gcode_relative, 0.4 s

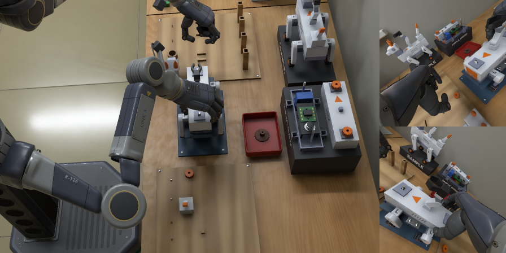R 519 9 137, 0 4 -100, 100 5 0, 52, tips 15 11 124, 21 79 126, 4 79 125, -12 78 122, -28 75 109. L 528 247 128, -5 -22 -97, -97 26 -1, 16, tips 17 -25 106, 17 -69 107, 6 -44 74, -10 -40 66, -21 -39 59. Base. Camera 544 -688 1181, -4 53 -85, 100 -3 -7

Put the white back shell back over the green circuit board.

T1 G91 G1 X0.8 Y0.1 Z-3.3 A0.0 B0.0 C0.0 S54.0
T1 M100 (thumb) 0.0 -29.6 5.1
T1 M100 (index) 0.0 16.8 2.3
T1 M100 (middle) 0.4 9.7 1.5
T1 M100 (ring) 0.1 5.9 0.7
T1 M100 (little) 0.0 1.9 0.0
